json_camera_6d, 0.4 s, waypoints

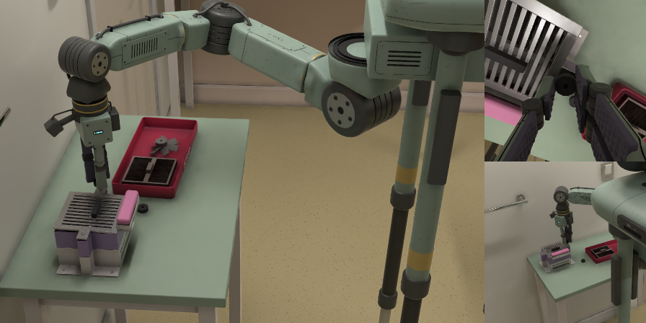R -273 28 1496, 0 84 55, -39 -50 77, 20. Base. Camera 1690, 0 -84 -54
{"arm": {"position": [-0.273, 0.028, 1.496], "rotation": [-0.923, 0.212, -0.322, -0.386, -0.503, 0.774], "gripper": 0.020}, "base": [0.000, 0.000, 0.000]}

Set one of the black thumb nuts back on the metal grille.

{"arm": {"position": [-0.272, 0.029, 1.499], "rotation": [-0.758, 0.356, -0.547, -0.653, -0.413, 0.635], "gripper": 0.015}, "base": [0.000, 0.000, 0.000]}
